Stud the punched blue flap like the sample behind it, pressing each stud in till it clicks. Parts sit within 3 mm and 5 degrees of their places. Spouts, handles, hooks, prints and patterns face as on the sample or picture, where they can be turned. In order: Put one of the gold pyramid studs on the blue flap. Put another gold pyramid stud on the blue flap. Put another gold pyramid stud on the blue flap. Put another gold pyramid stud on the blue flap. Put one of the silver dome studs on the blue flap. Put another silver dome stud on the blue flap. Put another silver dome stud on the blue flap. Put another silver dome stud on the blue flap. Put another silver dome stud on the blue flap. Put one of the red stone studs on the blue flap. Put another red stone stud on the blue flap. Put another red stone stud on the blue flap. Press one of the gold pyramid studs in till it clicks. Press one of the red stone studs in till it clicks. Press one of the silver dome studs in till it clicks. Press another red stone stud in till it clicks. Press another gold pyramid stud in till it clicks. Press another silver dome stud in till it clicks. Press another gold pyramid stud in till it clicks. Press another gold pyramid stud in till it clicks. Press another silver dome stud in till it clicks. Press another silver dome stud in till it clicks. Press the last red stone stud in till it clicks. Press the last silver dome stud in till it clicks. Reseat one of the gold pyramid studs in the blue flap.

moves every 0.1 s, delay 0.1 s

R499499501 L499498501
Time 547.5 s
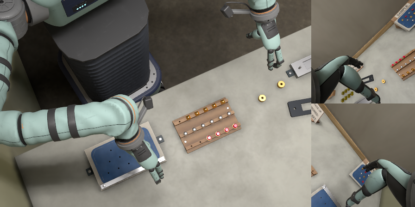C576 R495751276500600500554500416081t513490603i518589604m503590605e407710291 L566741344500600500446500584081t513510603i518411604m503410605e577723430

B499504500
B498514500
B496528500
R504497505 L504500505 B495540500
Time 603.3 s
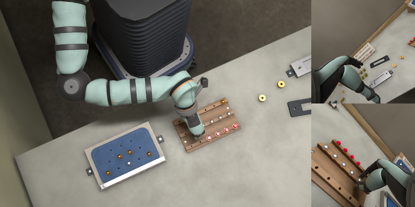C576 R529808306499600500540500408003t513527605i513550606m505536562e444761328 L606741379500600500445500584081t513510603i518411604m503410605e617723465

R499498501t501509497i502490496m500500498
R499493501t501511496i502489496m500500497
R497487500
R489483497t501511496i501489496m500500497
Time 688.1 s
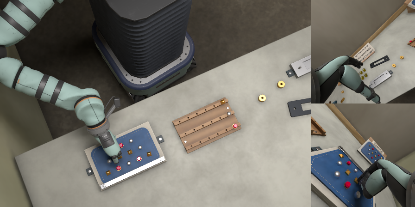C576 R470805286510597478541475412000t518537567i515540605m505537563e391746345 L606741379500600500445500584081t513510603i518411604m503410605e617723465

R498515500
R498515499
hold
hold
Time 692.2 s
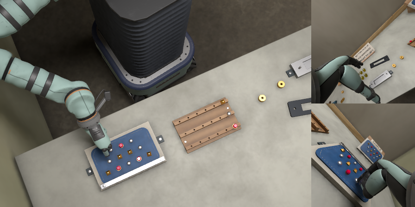C576 R464805291510597478541476412000t518537567i515538604m505537563e386739349 L606741379500600500445500584081t513510603i518411604m503410605e617723465

R498514501
R498516500i500501500
R498516499
hold
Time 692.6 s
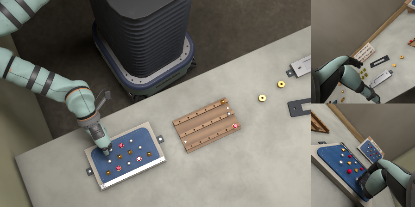C576 R464805291511597476541474413000t518537567i515539604m505537563e386741349 L606741380500600500445500584081t513510603i518411604m503410605e618723465

hold
hold
R498509500
R498502501
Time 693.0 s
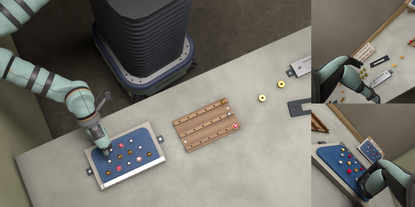C576 R464805291511597476541474413000t518537567i515538604m505537563e386741349 L606741380500600500445500584081t513510603i518411604m503410605e618723465

R499496500i500501500
R501491501i500502500
R507489506i500502500
R513492509i499503501
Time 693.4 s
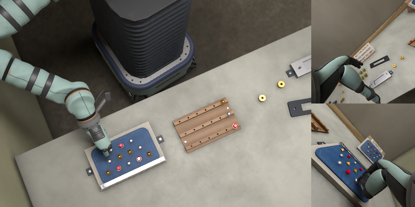C576 R464804291510597478541476412000t518537567i515538604m505537563e386738349 L606742379500600500445500584081t513510603i518411604m503410605e618723465

R516497509i499500500
R516501508i500501501
R510503505
R503502502i500502501
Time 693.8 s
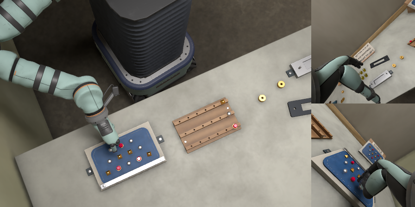C576 R470803294510597478541476412000t518537567i515538604m505537563e388743347 L606741379500600500445500584081t513510603i518411604m503410605e617723465

R500503501
R499505501
R499508501
R499510501
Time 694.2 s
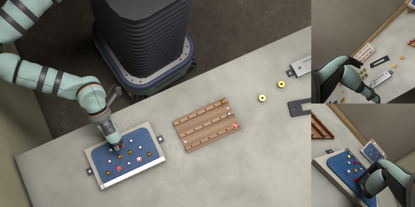C576 R471805295510597478541476412000t518537567i515540605m505537563e389745347 L606741379500600500445500584081t513510603i518411604m503410605e617723465

R499513501
R498515500
R498515499
Ri499500500
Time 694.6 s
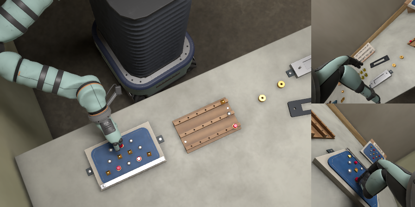C576 R471806295511597476541474413000t518537567i515541605m505537563e389747347 L606741380500600500445500584081t513510603i518411604m503410605e618723465

hold
hold
R499508500
R499502500
R499496499i500499500
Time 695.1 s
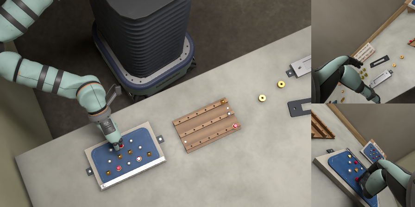C576 R471805295511597477541474413000t518537567i514541605m505537563e389747347 L606741380500600500445500584081t513510603i518411604m503410605e618723465

R501491501
R507489505e505496495
R513491509
R516496509
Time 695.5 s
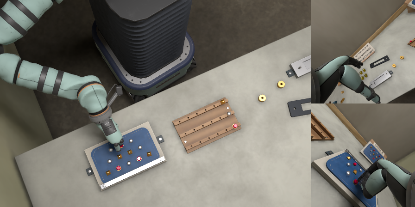C576 R472803295510597478541476412000t518537567i514540605m505537563e389745346 L606741379500600500445500584081t513510603i518411604m503410605e618723465

R515500508
R509503505
R504503502
R501503501
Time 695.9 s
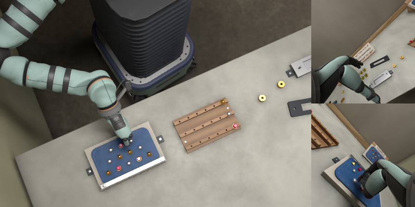C576 R478803298510597478541476412000t518537567i514540605m505537563e393750344 L606741379500600500445500584081t513510603i518411604m503410605e617723465

R499505501
R499508501
R499511501
R498514501
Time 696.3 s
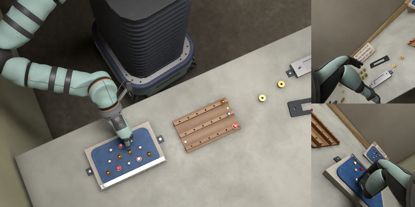C576 R479805298510597477541475412000t518537567i514540605m505537563e393751344 L606741380500600500445500584081t513510603i518411604m503410605e617723465

R498516500
R498516499
R499516499
Ri500498499
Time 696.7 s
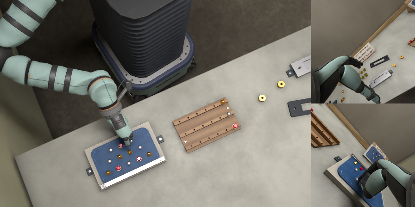C576 R479805298511596476541474413000t518537567i514541605m505537563e393752345 L606741380500600500445500584081t513510603i518411604m503410605e618723465

hold
R499514499
R499505499i500499500
R499495500i500501500
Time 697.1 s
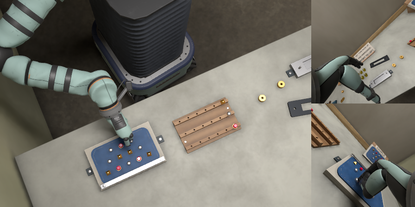C576 R479805298511597476541474413000t518537567i514541605m505537563e393753345 L606741380500600500445500584081t513510603i518411604m503410605e618723465

R499483500i500499500
R498470501i500498499
R498460505i500500501
R498455508
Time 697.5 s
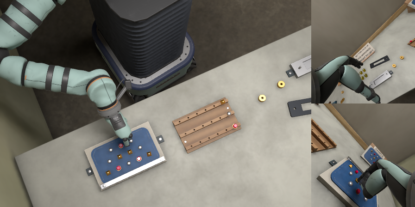C576 R478797298510597478541476412000t518537567i515539604m505537563e392747344 L606741379500600500445500584081t513510603i518411604m503410605e618723465

R495456511
R492460517
R488472527
R485485535
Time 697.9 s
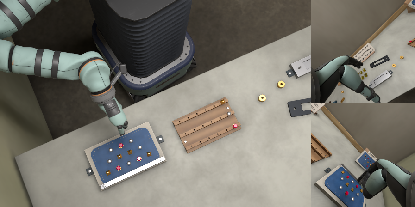C576 R476779304510597478541475412000t518537567i515539604m505537563e389731346 L606741379500600500445500584081t513510603i518411604m503410605e617723465

R490495531501499500500e490489514
R492498518501500500500e488524509
R492499506e487533507
R495498501e495524503
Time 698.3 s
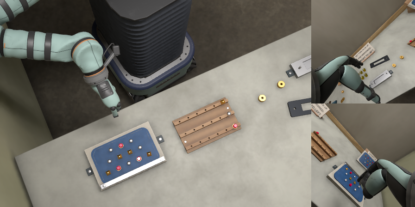C576 R471777315510597478541476412000t518537567i515539604m505537563e384725353 L606741380500600500445500584081t513510603i518411604m503410605e617723465

Re497510501
hold
hold
hold
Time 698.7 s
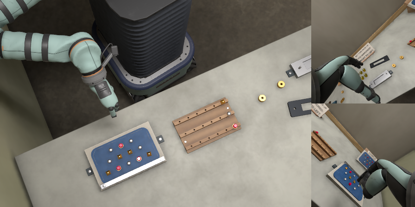C576 R471777314510597479541476412000t518537567i515539604m505537563e382730354 L606741379500600500445500584081t513510603i518411604m503410605e617723465

Rt500500501i500503501
Rt499500510i498514503
Rt498488530i498531504
Rt496465535i498542500
Rt496456524i499538496
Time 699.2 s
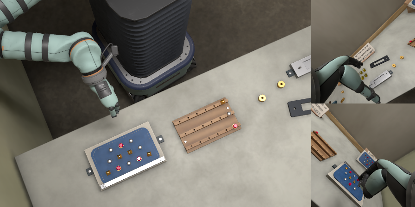C576 R471777314510597478541476412000t517536580i513551607m505537563e382730354 L606741379500600500445500584081t513510603i518411604m503410605e617723465

Rt498467509
R499499501t499481499
Rt500491498
hold
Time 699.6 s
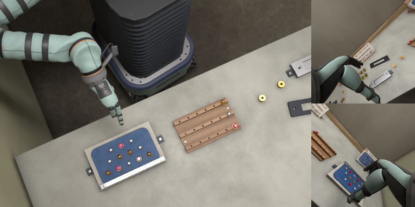C576 R471777314510597478541476412054t513494604i512585605m505537563e382730354 L606741379500600500445500584081t513510603i518411604m503410605e617723465

hold
R502500498500501500500t499505501i500499500
R505501494501502500500t499513501i500493500
R508502489502502501500t500516501i501489500
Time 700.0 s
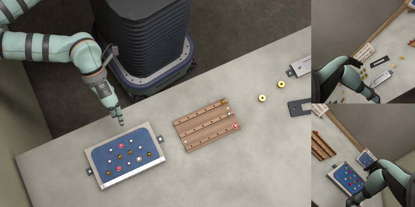C576 R471777314510597478541476412058t513490603i512585605m505537563e383731353 L606741379500600500445500584081t513510603i518411604m503410605e617723465

R511503485502503501500t500514500i500491499
R513504483503503501500t500513500i500491499
R515505482503503501500t500514500i500488500
R516505481503504501500t500513500i500487500
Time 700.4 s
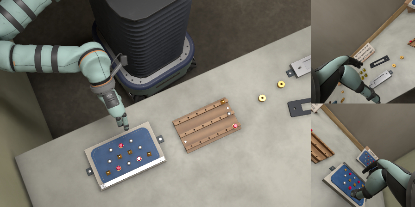C576 R476779308508598482537481409034t513508604i513572605m505537563e389741346 L606741379500600500445500584081t513510603i518411604m503410605e617723465

R516505481503504501500t500510500i500488500
R516506482503504501500t500501500i500496500
R516507482503503501500t501514496i502485496m500500498
R515509482503503501500t500502500i500497500m499500500
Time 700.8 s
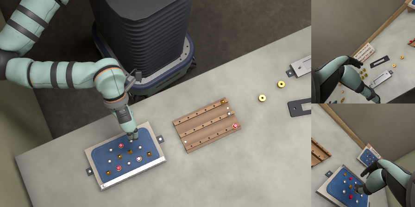C576 R483782299505599487532486406015t513520604i513559605m505537562e400750339 L606741379500600500445500584081t513510603i518411604m503410605e617723465

R514511483503504501500t501507499i501493499m500500499
R513513485503504500500t502517494i503483494m500500498
R511516486503504500500t500501500i500499500m500500501
R509519489503504501500t499493502i498508502
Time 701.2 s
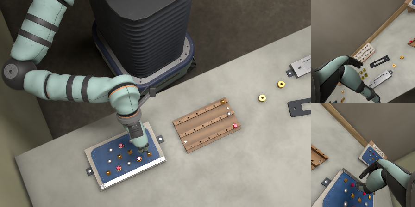C576 R490788291503600493527492404000t514530602i515547603m505537561e410756334 L606741379500600500445500584081t513510603i518411604m503410605e617723465

R507520491502503501500i498512503
R504520495502503501500i498506502
R502517497502503501500
R501513499502502500500
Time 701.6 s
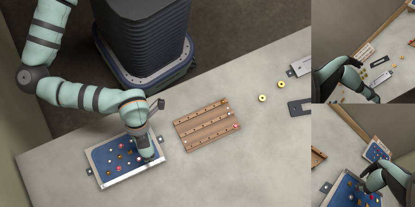C576 R493797287501600497522497403009t513524604i514555605m505536563e416762333 L606741379500600500445500584081t513510603i518411604m503410605e617723465

R500509501501502500500
R499506501
R499503501
R500501501501500500500
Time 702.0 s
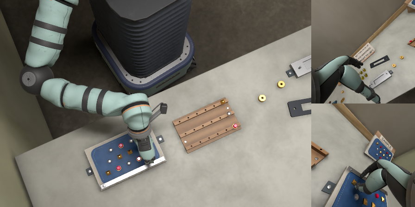C576 R494802287500600499519499402010t513524604i513556606m505536563e418764334 L606741379500600500445500584081t513510603i518411604m503410605e617723465

R500500501
hold
hold
hold
R499501501
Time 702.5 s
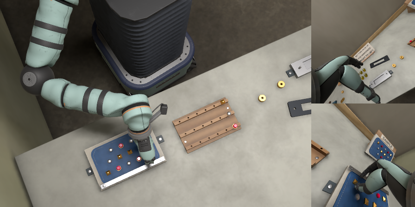C576 R494803287500600500519500402010t513524604i513555606m505536563e418764334 L606741379500600500445500584081t513510603i518411604m503410605e617723465

R499504501
R499506501
R499505500
R500502500
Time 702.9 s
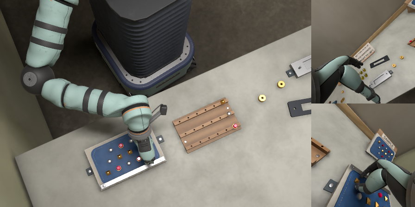C576 R494806287500600500519500402010t513524604i513555606m505536563e418765334 L606741379500600500445500584081t513510603i518411604m503410605e617723465

R500500501
hold
Rt500503500i500495499
Rt500505500i500493499
hold
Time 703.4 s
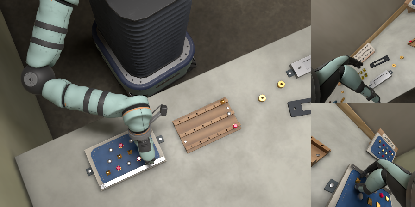C576 R494806287500600500519500402009t513524604i513554606m505536563e418766334 L606741379500600500445500584081t513510603i518411604m503410605e617723465

R499499501t500504500i501495500
Rt500504500i500496500
Rt500504500i500501500
Rt500505498i501495498
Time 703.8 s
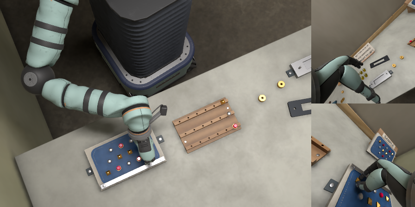C576 R494807287500600500519500402001t513529604i513548606m505536563e418766335 L606741379500600500445500584081t513510603i518411604m503410605e617723465

Rt500505498i501493498m500500498
Rt500506498i501492498
Rm500500498
Rm500500498
hold
Rt501505498
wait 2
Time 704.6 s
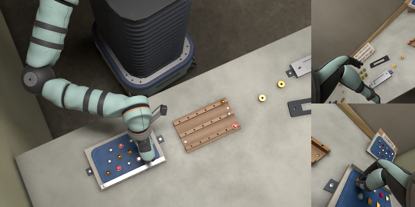C576 R494806287500600500519500402000t513531604i514547605m505537559e418766334 L606741379500600500445500584081t513510603i518411604m503410605e617723465

hold
R500499501500495500500
R500499501500491500500
R499499501500489500500
R499499501500489500500
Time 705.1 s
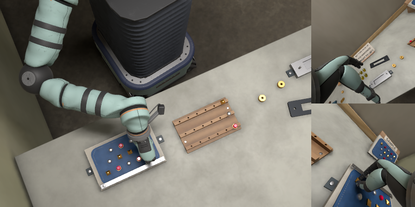C576 R494806287500600500528500404000t513531604i514547605m505537559e417765335 L606741379500600500445500584081t513510603i518411604m503410605e617723465

R500499501500490500500t500505499
R500499501500492500500
R500499501500495499500
hold
